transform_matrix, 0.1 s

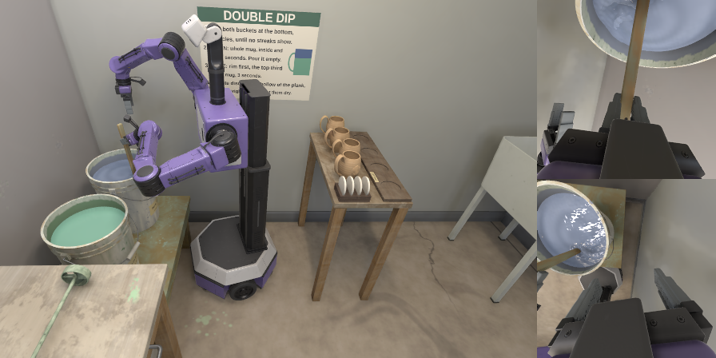R 437 -392 972, 0 0 -100, 0 -100 0, 94. L 463 -174 905, 60 -64 -48, 72 70 -3, 21. Base. Camera 255 1198 1629, -29 -75 -60, -95 32 5
right matrix: 1.000 0.000 0.000 0.437 0.000 -1.000 0.001 -0.392 0.000 -0.001 -1.000 0.972; gripper: 0.094
left matrix: -0.350 0.718 0.602 0.463 0.326 0.696 -0.640 -0.174 -0.878 -0.028 -0.477 0.905; gripper: 0.021
base: 0.000 0.000 0.000

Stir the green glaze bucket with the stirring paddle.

right matrix: 1.000 0.000 0.000 0.437 0.000 -1.000 0.000 -0.391 0.000 0.000 -1.000 0.972
left matrix: -0.318 0.718 0.619 0.505 0.353 0.696 -0.626 -0.131 -0.880 0.020 -0.474 0.904; gripper: 0.000
